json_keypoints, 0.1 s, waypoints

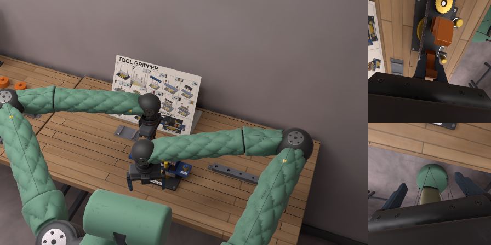R 450 142 182, 0 0 -100, 43 -90 0, 110. L 654 215 192, 0 1 -100, -100 0 0, 16. Base. Camera -379 -325 1566, 63 24 -74, 36 -93 0
{"right": {"points": [450.0, 141.2, 302.5, 422.1, 200.4, 182.7, 477.7, 82.9, 182.2]}, "left": {"points": [654.6, 214.2, 311.9, 636.2, 215.1, 192.0, 672.0, 215.0, 191.9]}, "base": [0.0, 0.0, 0.000]}

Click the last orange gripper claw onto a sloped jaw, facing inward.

{"right": {"points": [450.4, 141.0, 302.1, 422.6, 200.2, 182.4, 478.1, 82.7, 181.9]}, "left": {"points": [654.5, 213.9, 315.0, 643.9, 215.1, 195.0, 663.9, 215.0, 194.9]}}
